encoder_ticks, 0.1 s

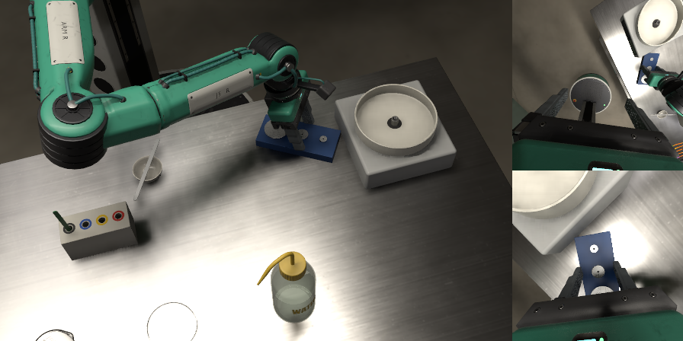R joints 86 56 -101 117 68 -70 -121, 555 -257 36, 26 4 -96, 11 -99 -1, 58. L joints 107 17 -81 98 -72 101 -96, 501 -10 317, 0 0 -100, 0 -100 0, 110. Torso joints 624. Camera 863 -990 1097, -28 48 -83, 91 42 -6
3032,2690,900,3380,2825,1254,669,58,3263,2243,1129,3166,1230,3200,958,110,624

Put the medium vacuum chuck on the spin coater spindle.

3031,2692,900,3380,2826,1254,667,18,3263,2243,1129,3166,1230,3200,958,110,624
